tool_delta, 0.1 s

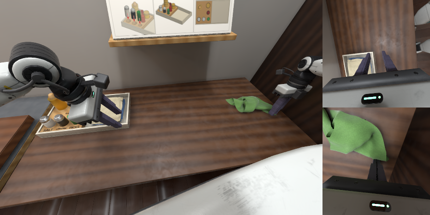R 600 488 393, 2 99 -14, 99 0 15, 2. L -162 351 256, 23 94 23, 15 20 -97, 45. Base. Head -19 49. Camera 1303, 0 75 66, 100 0 0

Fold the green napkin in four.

R497498484500500501498 L503500500501502498500 B500500500 E501500
